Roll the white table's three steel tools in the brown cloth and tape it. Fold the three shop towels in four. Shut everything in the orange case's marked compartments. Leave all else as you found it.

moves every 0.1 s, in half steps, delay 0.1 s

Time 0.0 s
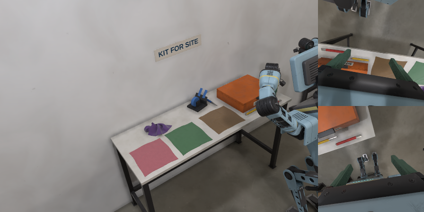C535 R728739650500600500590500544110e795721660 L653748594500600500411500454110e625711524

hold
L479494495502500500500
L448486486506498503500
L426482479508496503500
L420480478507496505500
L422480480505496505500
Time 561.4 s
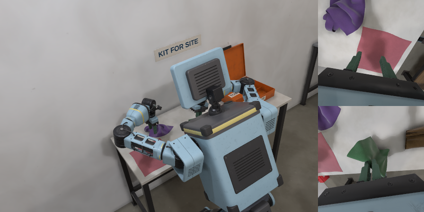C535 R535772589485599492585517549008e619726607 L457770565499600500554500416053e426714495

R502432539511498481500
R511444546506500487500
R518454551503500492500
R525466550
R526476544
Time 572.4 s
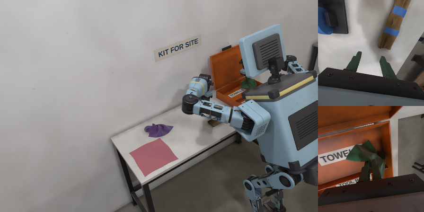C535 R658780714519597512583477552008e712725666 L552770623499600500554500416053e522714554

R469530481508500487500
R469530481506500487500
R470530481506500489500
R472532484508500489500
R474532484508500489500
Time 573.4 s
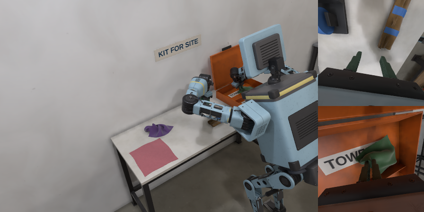C535 R643796704539589525575454547008e692733665 L552770623499600500554500416053e522714554

R489512494503500496500
R493510495503500496500
R494506497
hold
hold
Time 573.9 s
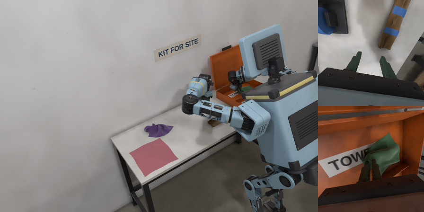C535 R641799703542587526574450546008e688734664 L552770623499600500554500416053e522714554

hold
R498486498497500506500
R495472495495500509500
R493460495492500513500
R489456494490500515500
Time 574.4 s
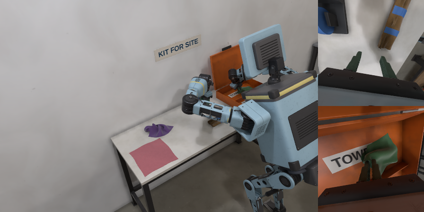C535 R640795702538589524576455547008e690732665 L552770623499600500554500416053e522714554

R483448491489500519500
R478440486487500520500
R472434484486500522500
R467434481484500524500
R461440476484500524500
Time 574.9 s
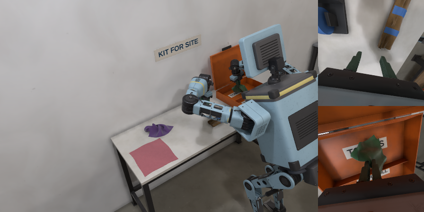C535 R633778698518598512583478552008e695725666 L552770623499600500554500416053e522714554

R458448473486500522500
R456460473487500520500
R454468473489500519500
R458482473492500513500
R461492476495500507500
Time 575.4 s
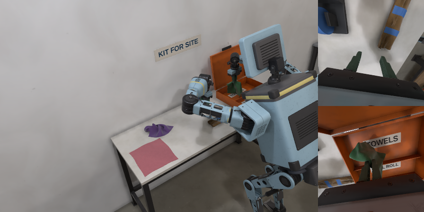C535 R622768691501600501585498553008e693723665 L552770623499600500554500416053e522714554

R467502481497500504500
R472510484
R483516489499500504500
R493518495497500506500
R504520503495500505500
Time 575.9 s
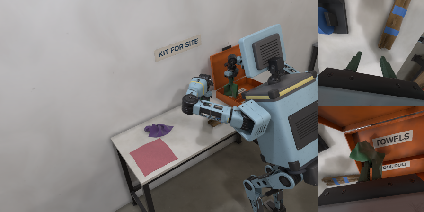C535 R615771687498600499585502553008e690725665 L552770623499600500554500416053e522714554

R511522508495500507500
R519520511497500508500
R526518514495500509500
R531518519495500509500
R535518524494500511500
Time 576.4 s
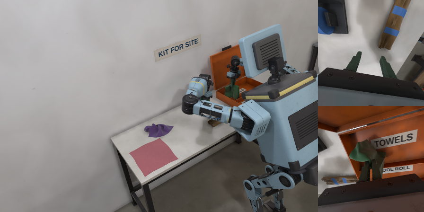C535 R621776691491599494584511553008e697729666 L552770623499600500554500416053e522714554

R537520524492500511500
R537520522492500511500
R537522522492500513500
R539524524494500513500
R539528524492500511500
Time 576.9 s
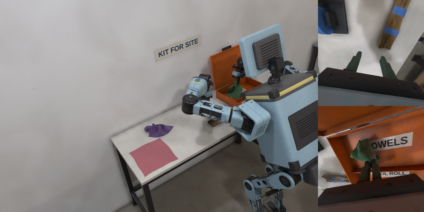C535 R631782697480597487582524552008e709734666 L552770623499600500554500416053e522714553

R537530524492500511500e533512495
R537532524494500511500
R535530522494500511500
R533532519495500509500
R531530519495500509500
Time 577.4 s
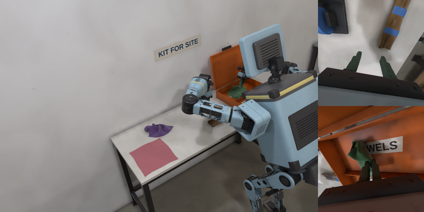C535 R640789703471594482580534550008e716738665 L552770623499600500554500416053e522714553

R530528519495500507500
R528528516497500508500
R524524514497500506500
R520522513497500504500
R517518511497500504500
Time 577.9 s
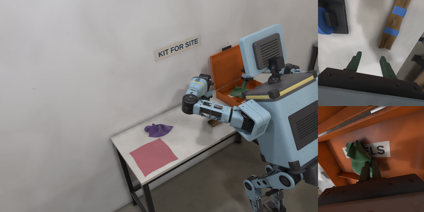C535 R647796707465591478577541548008e720742664 L552770623499600500554500416053e522714553

R513516508
R509510505500500502500
R505506505
hold
hold
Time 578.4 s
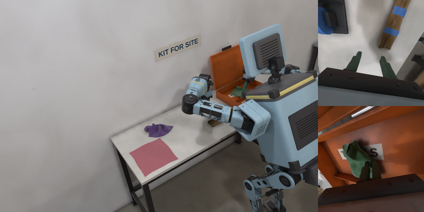C535 R650800709463590477576543548008e720744663 L552770623499600500554500416053e522714553

hold
hold
R500500500500500500515
hold
R500498500500500500512
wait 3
R500500500500500500508
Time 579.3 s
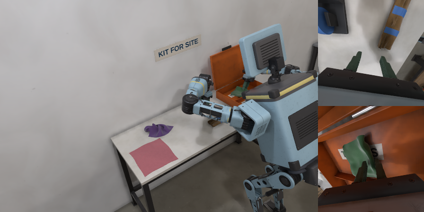C535 R650799709463590477576543548023e720744663 L552770623499600500554500416053e522714553

hold
hold
hold
R502492500
R506478503
R508468503500500500504
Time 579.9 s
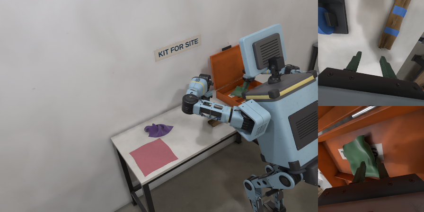C535 R650798709463590477576543548031e721743663 L552770623499600500554500416053e522714553

R510466503
R508464503503500494500
R506456503511500483500
R504450501516500474500
R502446500517500470500
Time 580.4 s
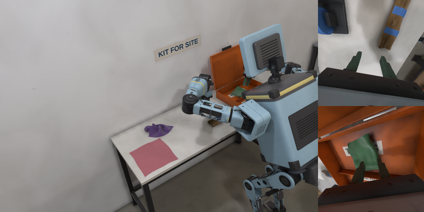C535 R652789710468593480578537549035e722739664 L552770623499600500554500416053e522714553

R502458500514500478500
R502480502508500489500
R502498500
hold
hold
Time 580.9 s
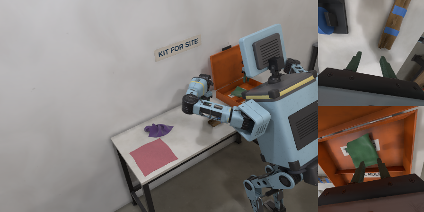C535 R652781710483598490583519552035e720732665 L552770623499600500554500416053e522714554

hold
hold
R498500500498500500500
hold
R498500500
hold
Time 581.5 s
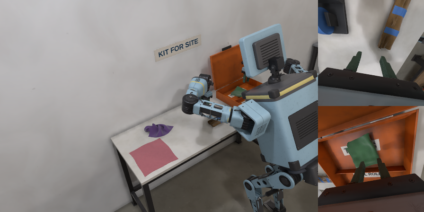C535 R652781710483598489583520552035e719732665 L552770623499600500554500416053e522714553

hold
R494488489503510494503 L510502502
R486476476503522490506 L520502501500502500497
R484470471504526488500 L524502502
R486472472504526486500 L524504502500502500500
R484472471506526487500 L526504502
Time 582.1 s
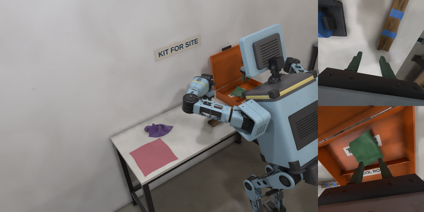C535 R649775704490599495592511537041e719729665 L557770623499600500553500415050e523714556

R484474471504526486505 L524504502500502500500
R484474469504526488500 L524502502
R485478467502528490500 L524502502500502498500
R485486463501530492500 L526504502
R486494459501534496500 L524504502500502500500
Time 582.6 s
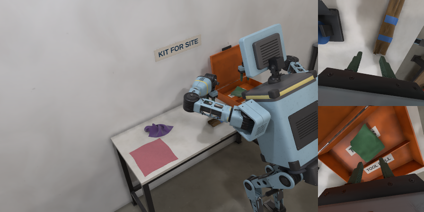C535 R645769696499600500599501512046e715725666 L564771624500600500552500415050e524714559

R488500458500536498500e500494500 L524504502500502500500
R489504456500536500500e502496500 L524502502500502500497
R487506455500536500500e500500500 L524502502500502500500
R487506453498536500500 L524502502500502500500
R485504455498536500500 L522502503
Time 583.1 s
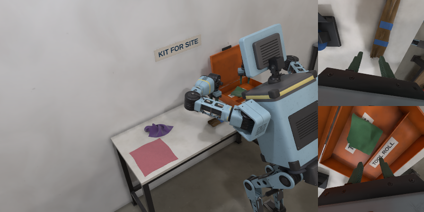C535 R642769685500600501598500482046e716725666 L569771624499600500551500414047e526714562

R487508455500538500500 L520504501500502500500
R487504455500538500500 L518502501
R487504453500536500500 L518502501500502498500
R487504455500536500500 L518502503
R487506455500536500500 L518504503500502500500
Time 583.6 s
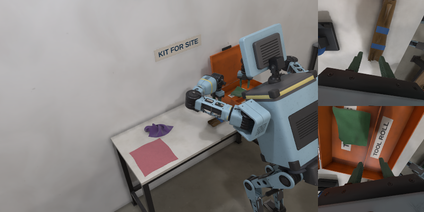C535 R638771673500600501586500450046e714726666 L575772625500600500549500413047e528714565

R487506455498536500500 L516502500
R487506453498538500500 L512502500500502500500
R487504453500538500500 L510500502
R487504455500536500500 L508502501
R488504460500532500500 L506502501
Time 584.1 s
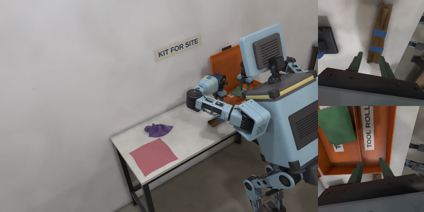C535 R634772659500600500561500421046e710727666 L578773625500600500548500412047e529715567

R489504466500528500500e490496500 L506502501
R494504475500520500500e492494501 L506500501
R496502485500512500500 L506500501
R497502493498506500500
R498498498
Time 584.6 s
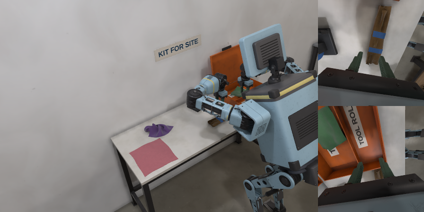C535 R633773653500600500548500412046e708727666 L580773626500600500548500412047e530715568

hold
hold
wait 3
B500502500
B500504500
L498500498 B500506500
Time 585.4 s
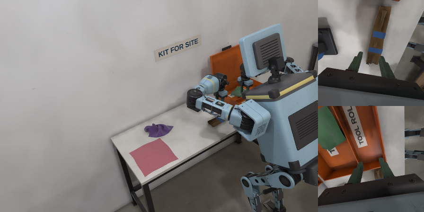C535 R632773653500600500548500412046e708727666 L580773625500600500548500412047e530715568

B500508500
B499510500
B499512500
B499513500
B500515500
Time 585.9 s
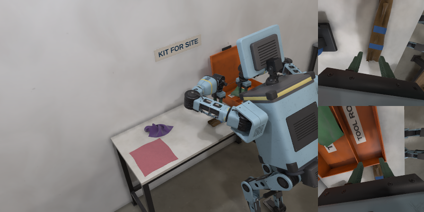C535 R628773650500600500548500412046e704727664 L575773622500600500548500412047e526715565

B500517500
B499519500
B499520500
B499522500
B499524500
